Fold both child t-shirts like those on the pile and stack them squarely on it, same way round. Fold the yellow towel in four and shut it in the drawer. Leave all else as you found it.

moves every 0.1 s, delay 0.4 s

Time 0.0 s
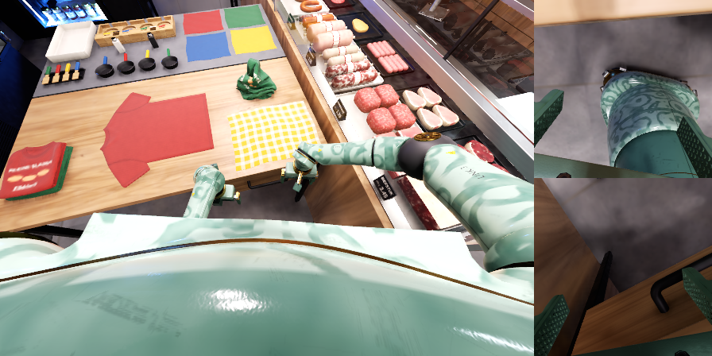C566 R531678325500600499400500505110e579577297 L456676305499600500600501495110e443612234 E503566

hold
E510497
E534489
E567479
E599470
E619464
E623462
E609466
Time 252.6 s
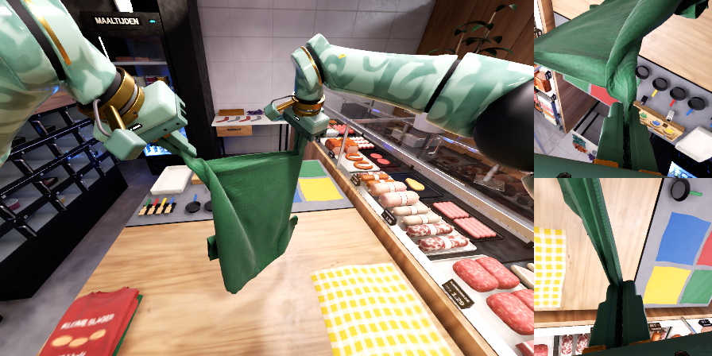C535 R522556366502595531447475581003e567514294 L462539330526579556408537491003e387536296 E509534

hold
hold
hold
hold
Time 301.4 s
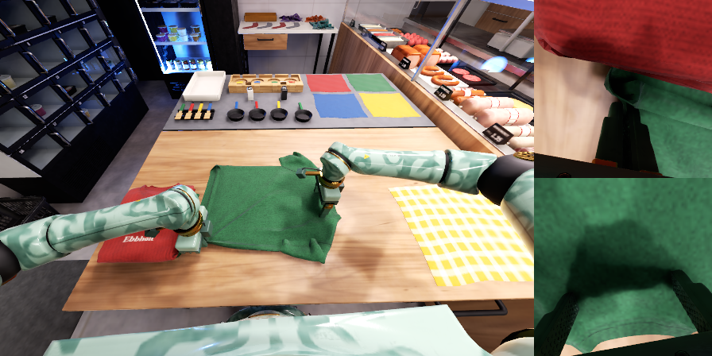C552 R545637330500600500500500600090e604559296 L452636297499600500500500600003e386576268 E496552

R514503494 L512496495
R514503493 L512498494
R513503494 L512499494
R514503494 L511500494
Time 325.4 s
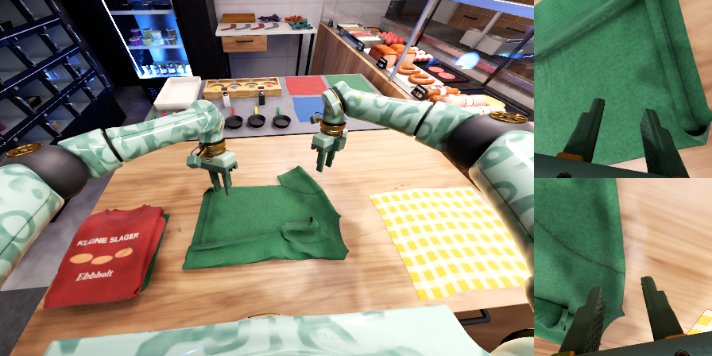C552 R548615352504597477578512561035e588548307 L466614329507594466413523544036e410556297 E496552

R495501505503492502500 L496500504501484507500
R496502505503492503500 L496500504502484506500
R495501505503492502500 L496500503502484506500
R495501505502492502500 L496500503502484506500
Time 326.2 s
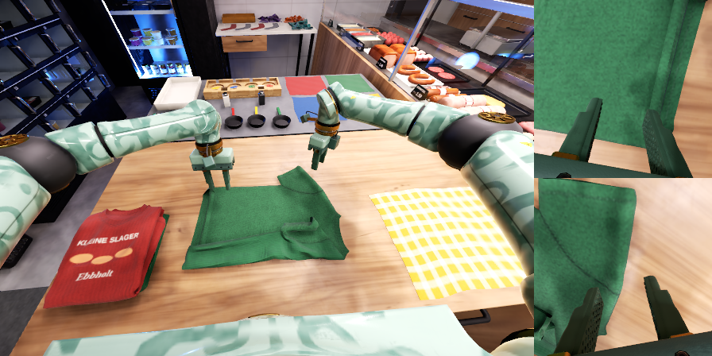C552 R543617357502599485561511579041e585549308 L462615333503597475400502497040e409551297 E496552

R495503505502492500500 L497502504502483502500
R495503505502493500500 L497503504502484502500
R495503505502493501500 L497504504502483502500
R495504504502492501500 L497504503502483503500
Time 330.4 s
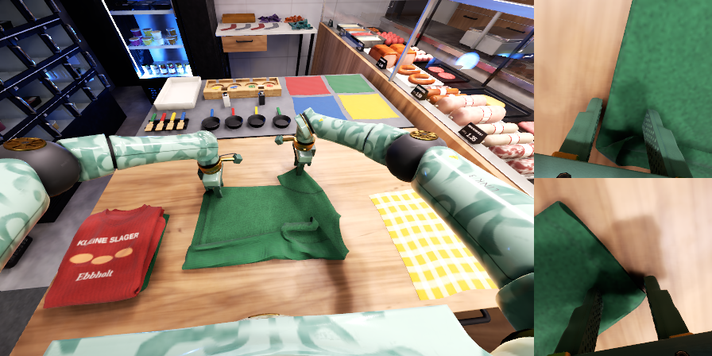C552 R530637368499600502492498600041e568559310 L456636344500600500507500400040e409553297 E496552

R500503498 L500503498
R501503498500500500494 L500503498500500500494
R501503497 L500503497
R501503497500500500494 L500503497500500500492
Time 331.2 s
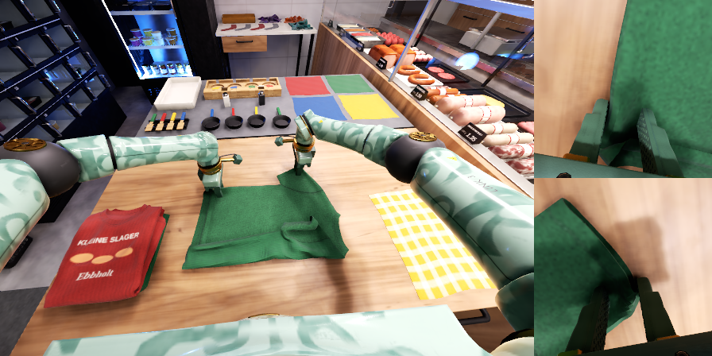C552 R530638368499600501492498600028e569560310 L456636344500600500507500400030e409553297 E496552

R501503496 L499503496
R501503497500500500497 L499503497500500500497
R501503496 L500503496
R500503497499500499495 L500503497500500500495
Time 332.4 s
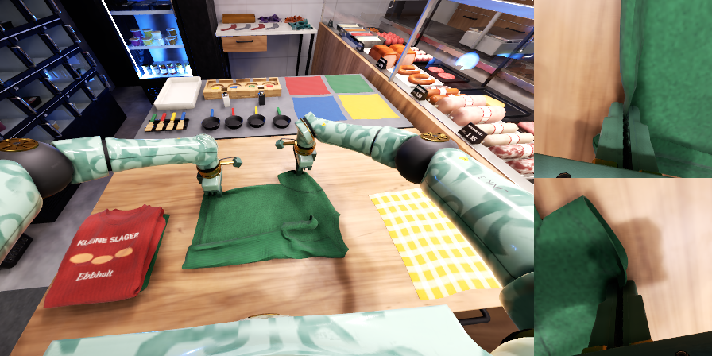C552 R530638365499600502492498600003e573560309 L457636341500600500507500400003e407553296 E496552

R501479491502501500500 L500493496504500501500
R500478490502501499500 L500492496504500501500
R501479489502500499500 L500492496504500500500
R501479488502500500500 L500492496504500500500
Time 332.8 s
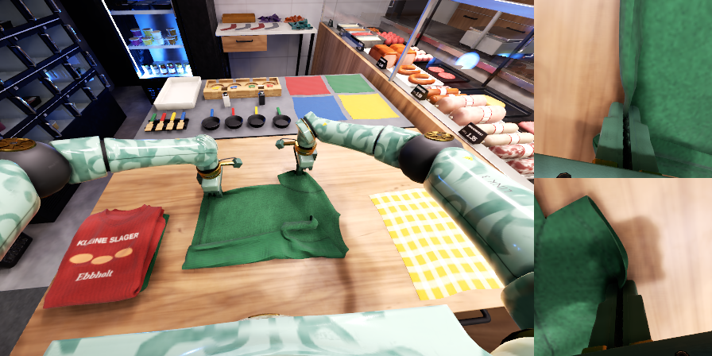C552 R530636363499600503492497600003e575559309 L457636340500600501507501400003e406552296 E496552

R500479487502500501500 L500493496503500500500
R501481486502500500500 L501493495503500500500
R501482486502500500500 L501494494504500500500
R501483484502500500500 L500494495504500501500
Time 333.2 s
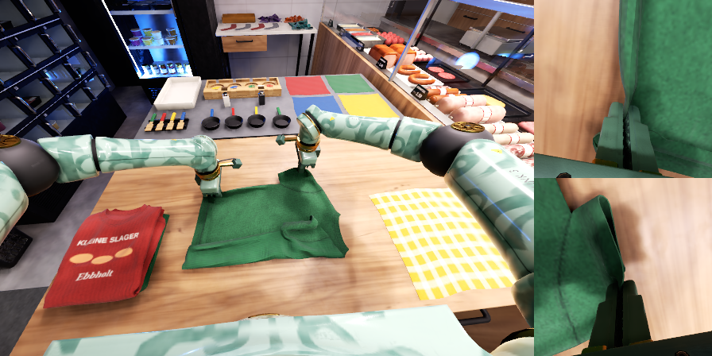C552 R531627359500600506493494600003e582553308 L457633338499600507507507400003e403550295 E496552

R501483483502500500500 L500493494504500501500
R501484483502500500500 L500494494504500500500
R501485482502500500500 L500495494504500500500
R501487480502500500500 L500495493504500500500
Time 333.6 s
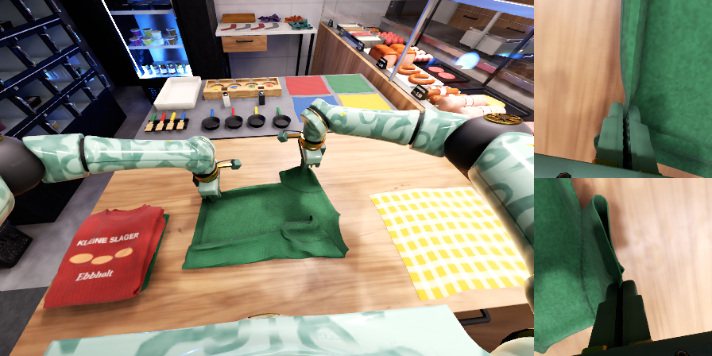C552 R531619353500599510493490599003e589548307 L457630336499599512507512401003e401548293 E496552

R501489480503500500500 L501495493504500501500
R502491479503500500500 L501496493504500501500
R502493478502500500500 L500497492505500500500
R502496477502500501500 L500498492505500500500
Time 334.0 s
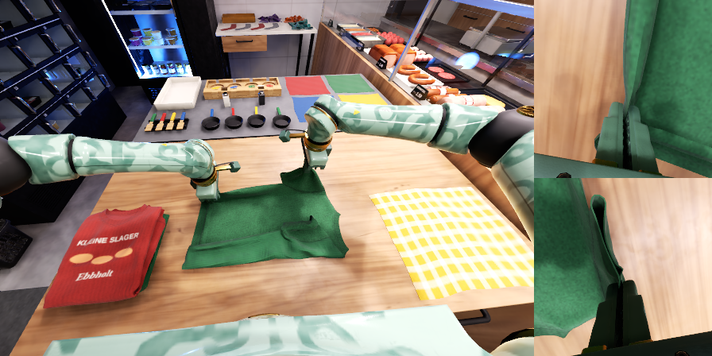C552 R532611346500599514493486599003e595544305 L457627334499598518507519402003e398546292 E496552

R501499477503500500500 L500499492504500501500
R502501477503500500500 L500499492504500501500
R502502477503500500500 L500499492505500500500
R501505477503500500500 L500501492505500500500
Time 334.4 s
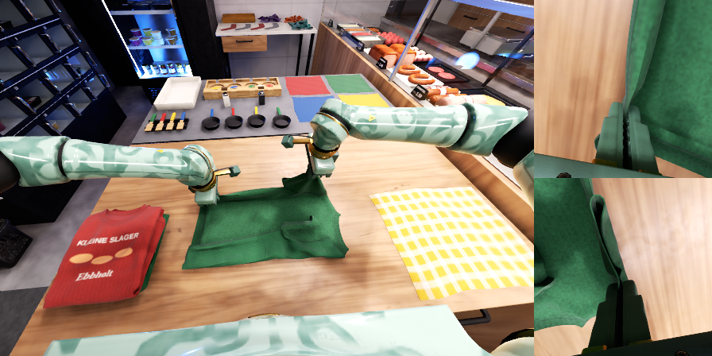C552 R532607337499598518493482598003e600542302 L457625331498597525507525404003e396545291 E496552

R501509478502500500500 L500502492505500501500
R502512480502500500500 L500503493505500501500
R502513481503500500500 L501503494504500500500
R501514482503500500500 L501504494504500500500
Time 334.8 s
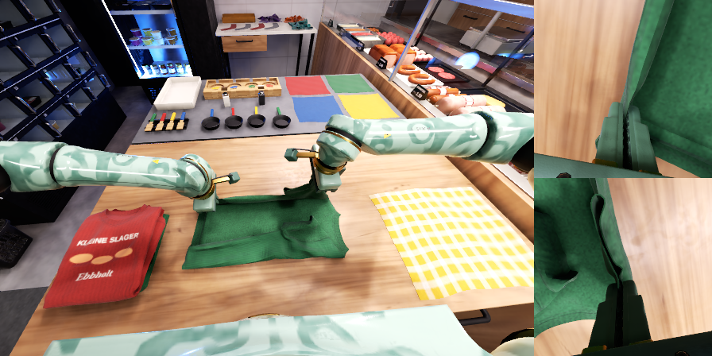C552 R533607326499597523493477597003e604543299 L457625328497595532507532406003e394546290 E496552

R501516484503500500500 L500504494505500501500
R501518485503500500500 L500505495505500501500
R501518486503500501500 L500505495504501500500
R500519487503500501500e496503502 L500505495504500500500
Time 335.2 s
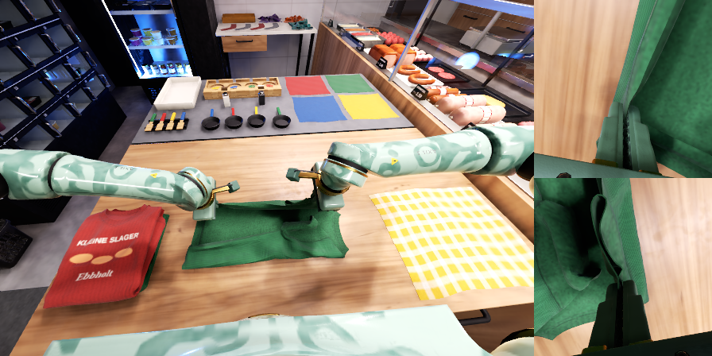C552 R534612317498596527493473596003e606546298 L457626325497592539507539408003e394548289 E496552

R500519488e486484512 L500505496504500500500
R499515492502500500500e479472518 L500505497504500500500
R501511495e479473516 L500504498503500500500
R502506497e487484509 Le502500502
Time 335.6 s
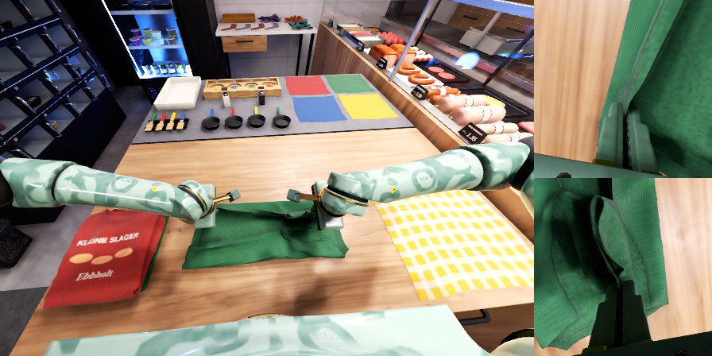C552 R534620311498595531493469595003e606551297 L457629322496589545506545411003e393551288 E496552

hold
hold
hold
hold
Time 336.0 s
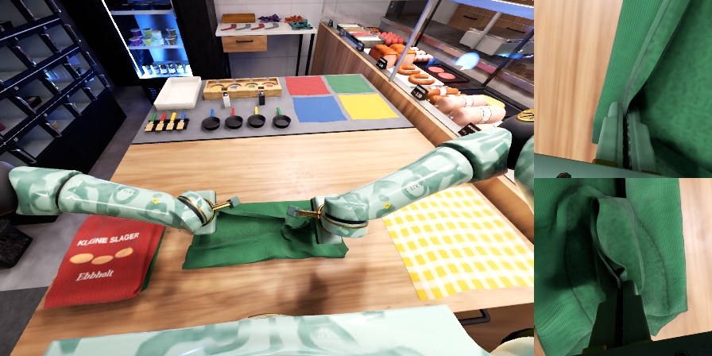C552 R534627307498594534493466594003e598542303 L458631321496587550506550413003e394554288 E496552

hold
R500501499499500500527 L500499499500500500527
R500503498496499500500 L500499498
R500502494493499500500 L500499494499500500500
R500499489490500499500 L501498489496500500500
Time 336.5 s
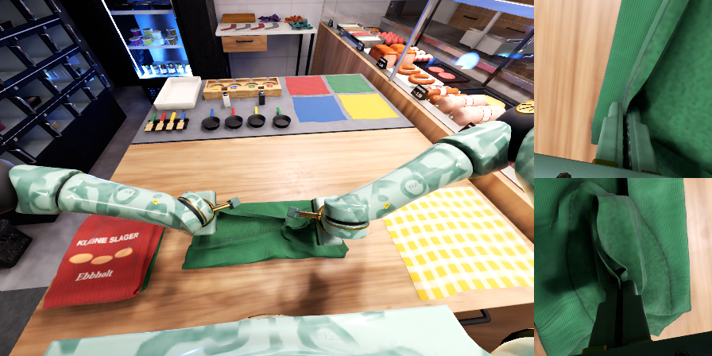C552 R535627307498594534493466594003e597541304 L458631321496587550506550413003e394553288 E496552

R501496486488500499500 L501496485491500500500
R501494484487500499500 L501494484488500499500
R501491483487500499500 L501490481487500499500
R501487484486500499500 L500486478487500499500
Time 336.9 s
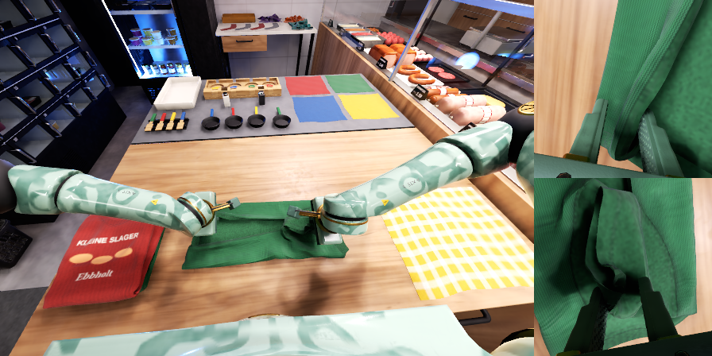C552 R535628306498596528493472596030e598541303 L458630320496587549506549413030e394553288 E496552

R500482485486500499500 L498482477486502499500
R497478488487500499500 L497478478486504500500
R493475494487498499500 L496475481487506500500
R491474499488497500500 L496475486489507500500
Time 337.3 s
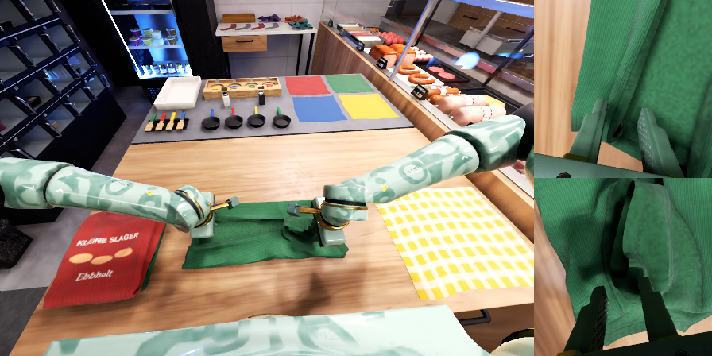C552 R535626299499600509492491599030e599538303 L458628313497594534507534406030e393549288 E496552

R493484500493498500500 L497484492493505500500
R498494500498499500500
hold
hold
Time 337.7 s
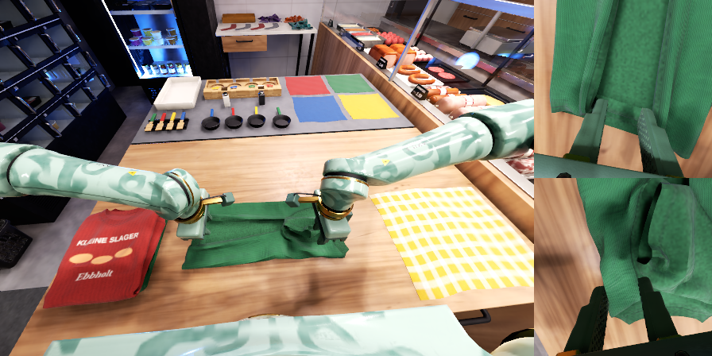C552 R534616294501599489491511599030e600533302 L457619303499599515501515401030e389540287 E496552

hold
hold
R500501500
L500500500
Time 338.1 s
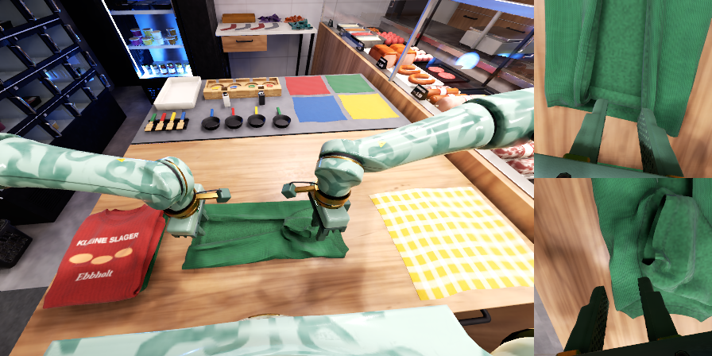C552 R532612294501599483489517598030e599531303 L456615301500600509497509400030e388537286 E496552

hold
hold
R498501502500497500500
R496501506500493501504
R494502509501488502500
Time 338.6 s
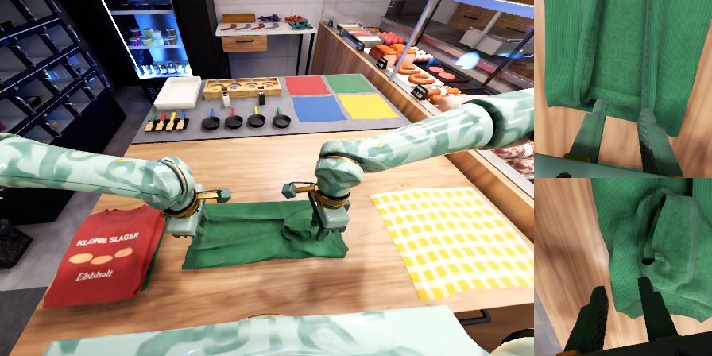C552 R532613294501599483489517598030e599531303 L456615301499600509497509400030e388537286 E496552

R493503511501485503503
R493504512501485503500
R493504511501484502503
R493505509500484502500
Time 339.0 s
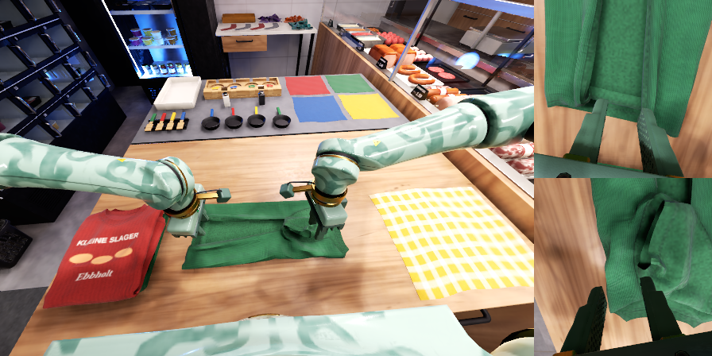C552 R531613296501599483481517597034e598531303 L456615301499600509497509400030e388537286 E496552

R494505508500485503500
R495507508502484503500
R495509509503484502500
R494510508503485502500
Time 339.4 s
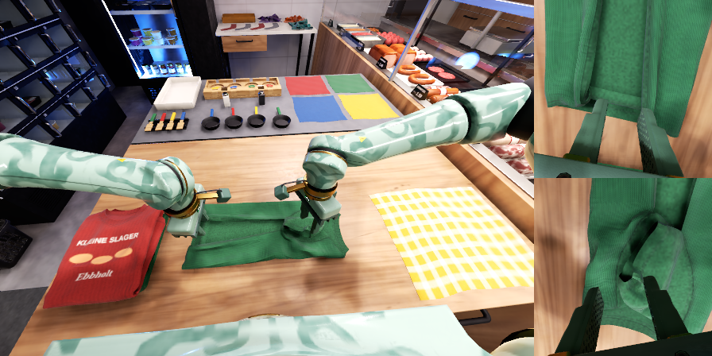C552 R528615301502599484458515589040e593531306 L456615301499600509497509400030e388537286 E496552

R495511507503485502500
R496510505502488502500
R498508502501491501500
R499504501501495501500
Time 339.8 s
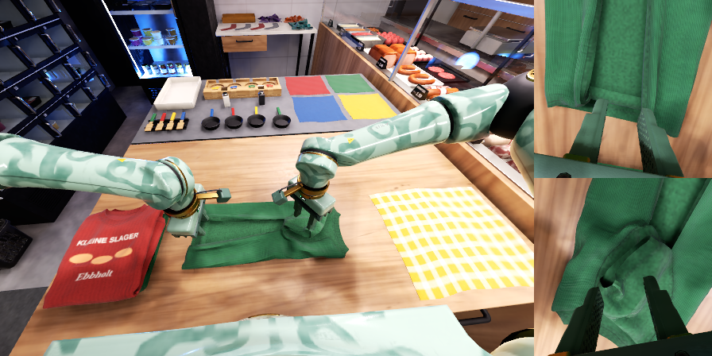C552 R525619305502599487437511577040e590532307 L456615301499600509497509400030e388537286 E496552

hold
hold
R501499499
hold
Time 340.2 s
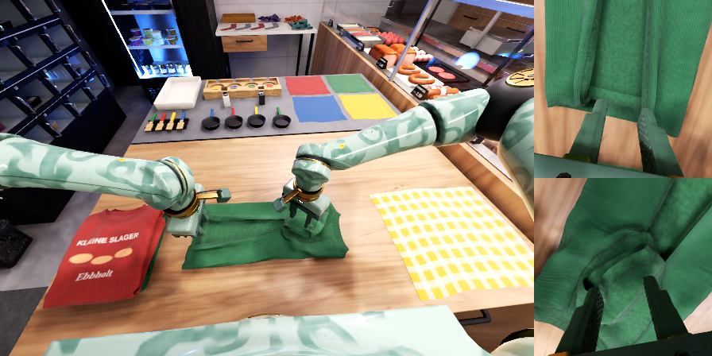C552 R524623307501599489424508565040e587534308 L456615301499600509497509400030e388537286 E496552

R500502500500501500500
R500504500
R501505499
R501505499
R500505500
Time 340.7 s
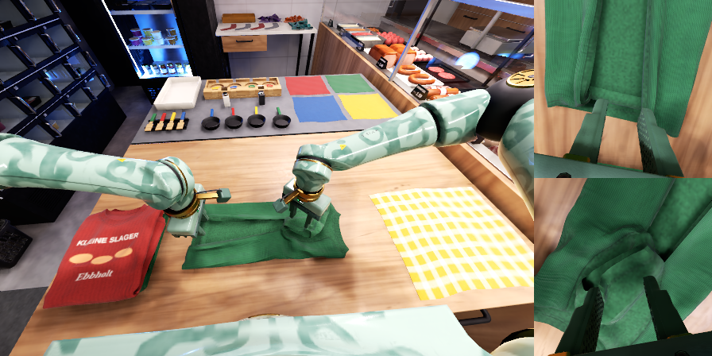C552 R524623307501599490424507565040e587534308 L456615301499600509497509400030e388537286 E496552

R500505500
R500505499
R500505499
R500505500
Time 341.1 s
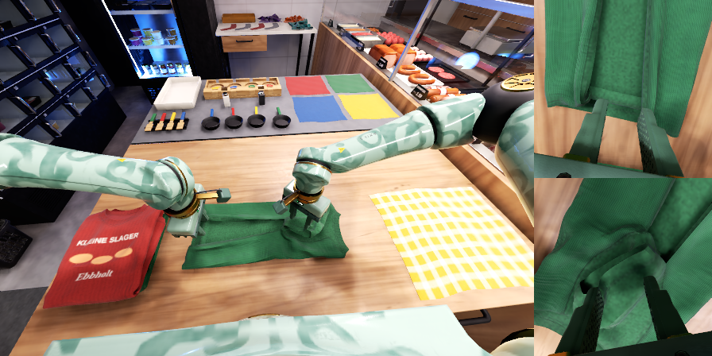C552 R524625307501599490425507565040e587535309 L456615301499600509497509400030e388537286 E496552

R500505500
R500505500
R500505500
R500505499
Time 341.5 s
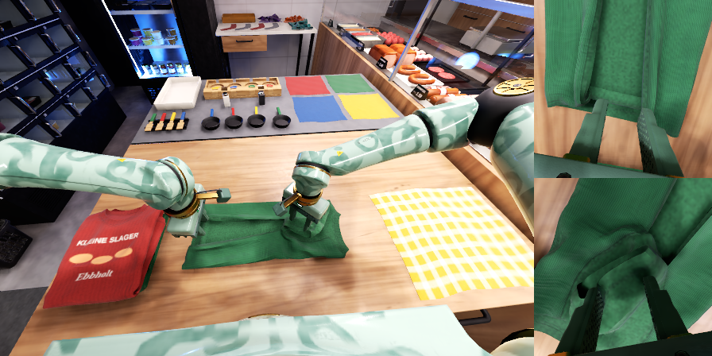C552 R524628307501599490425507565040e586537309 L456615301499600509497509400030e388537286 E496552

R500505499
R500506500
R500506500
R500505499
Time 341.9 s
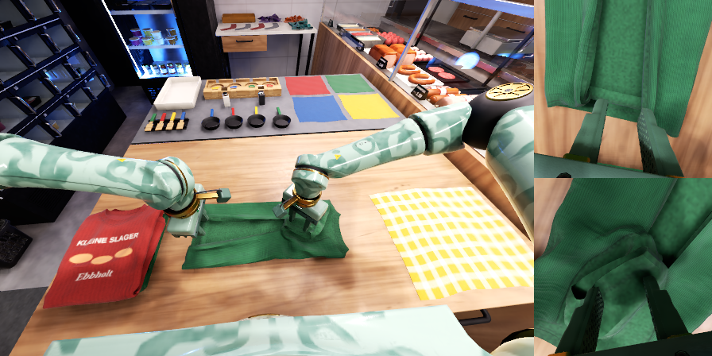C552 R524630307501599490425507565040e586539309 L456615301499600509497509400030e388537286 E496552

R500505500
R500505500
R500505500
hold
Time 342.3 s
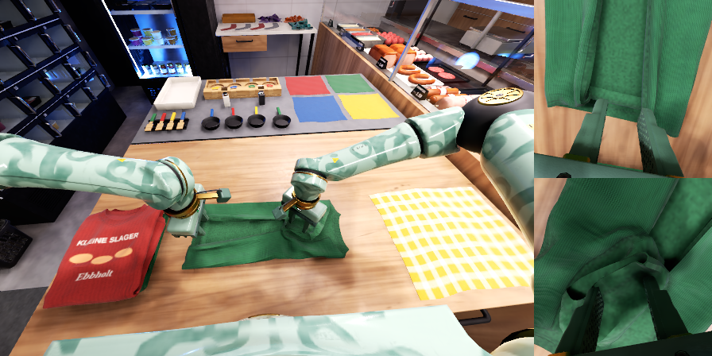C552 R524633307501599490425507565040e585540309 L456615301499600509497509400030e388537286 E496552

hold
hold
R500493499
R500485500e500487500
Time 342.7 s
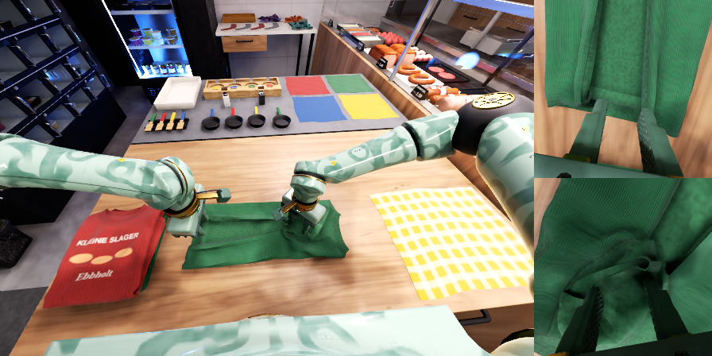C552 R524635307501599490425507565040e585542309 L456615301499600509497509400030e388537286 E496552

R498476501
R496470502500499500500
R494471503500495500500
R491476506501490501500
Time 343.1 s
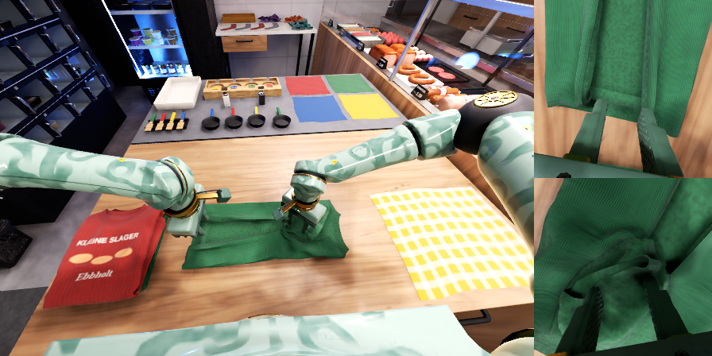C552 R524633307501599490425507565040e585541309 L456615301499600509497509400030e388537286 E496552

R485480509501487501500
R481481512501486501500
R478482515501486501500
R477484516501488501500
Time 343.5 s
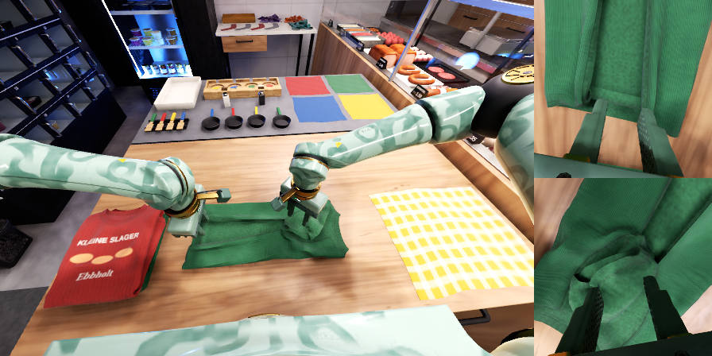C552 R522621309501600490421507561040e585533309 L456615301499600509497509400030e388537286 E496552

R481487513501490501500
R486491509501493501500
R493496504
R498499501
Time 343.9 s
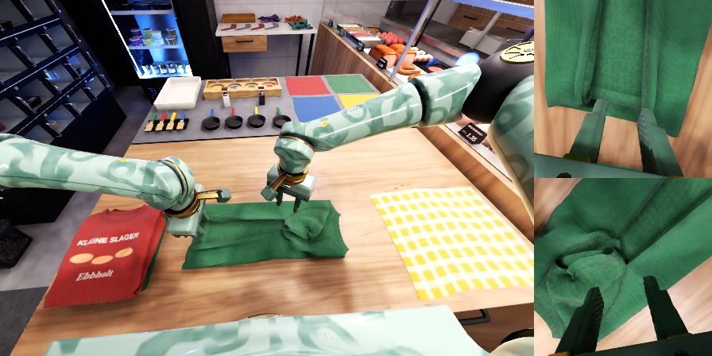C552 R513613315501600492410505543040e578527310 L456615301499600509497509400030e388537286 E496552

hold
hold
B499503500
B496512500
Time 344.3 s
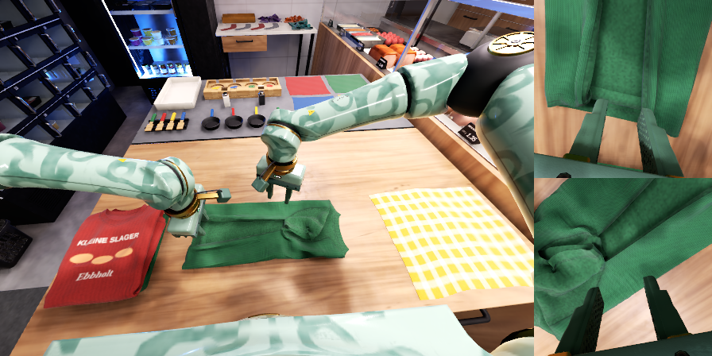C552 R508610318501600493407504536040e573525311 L456615301499600509497509400030e388537286 E496552

B493523499
B491531499
B489534499
R500499500 B489532499
B492526499
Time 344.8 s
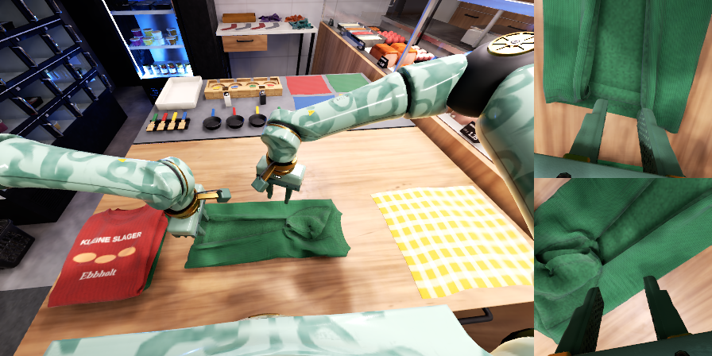C552 R507611318500600493407503536040e573525312 L455615301499600508497508400030e389537286 E496552

B496515500
hold
L502500501500500501500
hold
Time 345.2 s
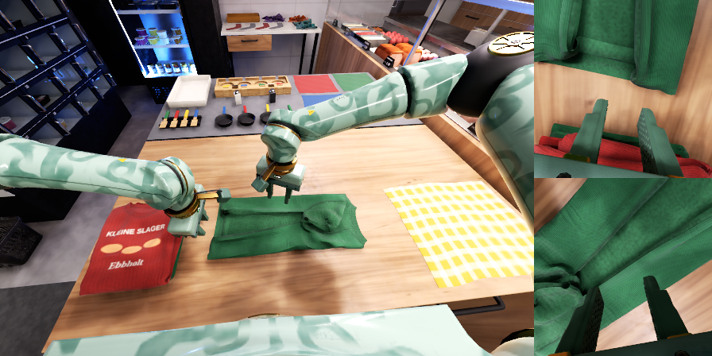C552 R508610318501600493407504536040e574525312 L456615302500600509497509400030e390537287 E496552

hold
R499499499500499500500
hold
hold
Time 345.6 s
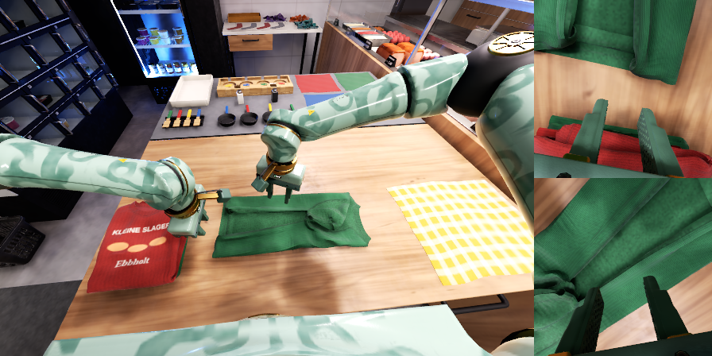C552 R508610318501600493407503536040e572525311 L456615301499600509497509400030e388537286 E496552

L500499499
hold
hold
R497500503500499500500 L501500498500496500500
